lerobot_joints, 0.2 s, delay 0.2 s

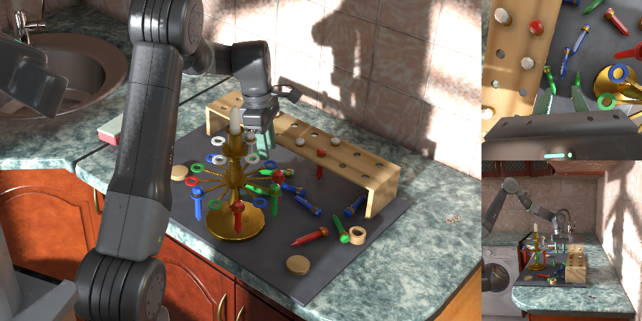R joints -6 44 76 -12 62 99, 623 -41 106, -1 -18 -98, -100 -5 2, 38. Torso joints 496. Base. Camera -538 -454 996, 74 30 -60, 38 -92 0
{"j1.pos": -6.4, "j2.pos": 44.4, "j3.pos": 75.5, "j4.pos": -11.7, "j5.pos": 62.1, "j6.pos": 99.3, "grip.pos": 34, "t1.pos": 495.9, "forward.pos": 0.0, "left.pos": 0.0, "turn_left.pos": 0.0}

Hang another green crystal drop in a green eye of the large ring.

{"j1.pos": -20.8, "j2.pos": 51.3, "j3.pos": 79.7, "j4.pos": -31.1, "j5.pos": 69.7, "j6.pos": 135.0, "grip.pos": 34, "t1.pos": 495.9, "forward.pos": 0.0, "left.pos": 0.0, "turn_left.pos": 0.0}
